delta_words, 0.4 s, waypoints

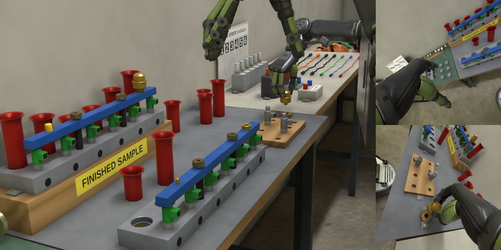R 307 427 1648, 0 100 -1, -79 -1 -61, 25, tips 15 23 124, 24 64 125, 6 64 125, -10 42 56, -21 41 52. L 90 122 719, 0 100 0, 97 0 -24, 96, tips 15 12 123, 21 -106 124, 4 -106 125, -13 -107 122, -28 -104 102. Base. Camera 519, -1 30 95, 100 4 0

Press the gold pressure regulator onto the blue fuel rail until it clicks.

R left 39 up 51 near 97 cw 1 close 15t502520495i499490497m499490496r500500499l501499501 L right 0 tipaway 0 B500500500
